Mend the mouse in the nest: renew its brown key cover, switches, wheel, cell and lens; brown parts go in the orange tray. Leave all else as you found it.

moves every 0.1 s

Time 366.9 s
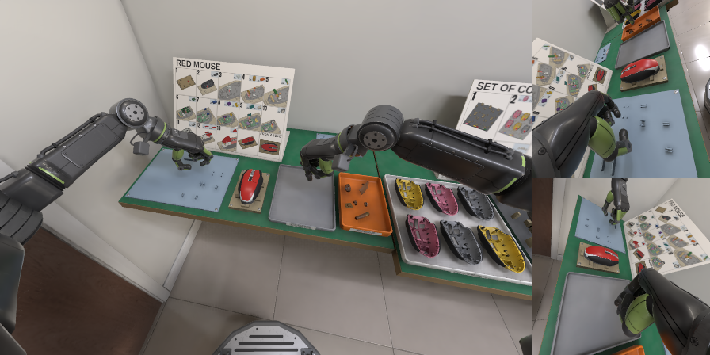C548 R531606345501600499424502565000t521544581i517547624m506544574r490540566l478539560e612562289 L446614364500600500406500466013t517473606i517433608m507456574r490460566l478461559e393572290 E500548

hold
hold
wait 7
R499499499
hold
hold
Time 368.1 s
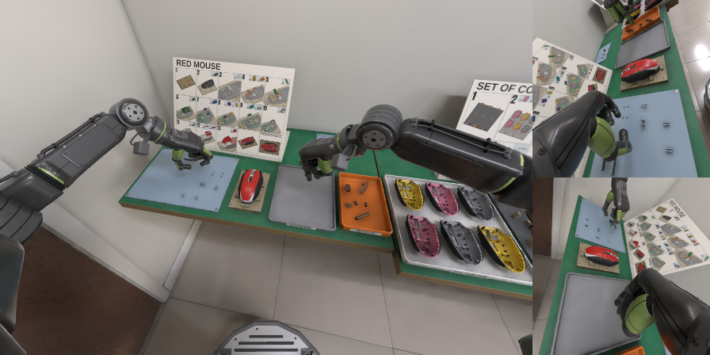C548 R530606345502600499424502565000t521544581i517547624m506544574r490540566l478539560e612562289 L446614364500600500406500466013t517473606i517433608m507456574r490460566l478461559e393572290 E500548

hold
hold
hold
hold
hold
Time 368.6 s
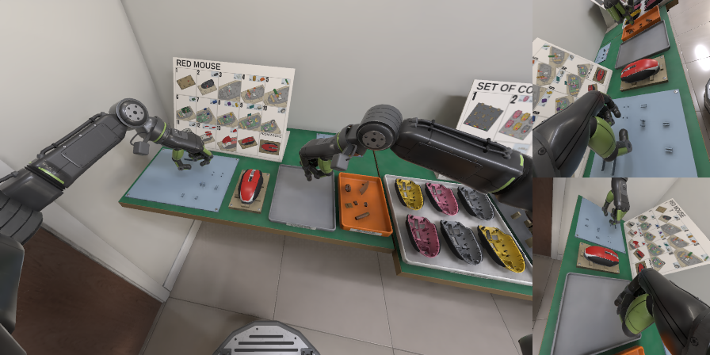C548 R530606345502600499424502565000t521544581i517547624m506544574r490540566l478539560e612562289 L446614364500600500406500466013t517473606i517433608m507456574r490460566l478461559e393572290 E500548

hold
hold
hold
hold
hold
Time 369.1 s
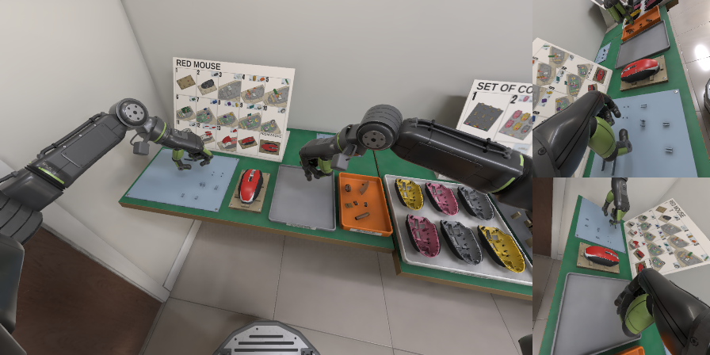C548 R530606345502600499424502565000t521544581i517547624m506544574r490540566l478539560e612562289 L446614364500600500406500466013t517473606i517433608m507456574r490460566l478461559e393572290 E500548

done
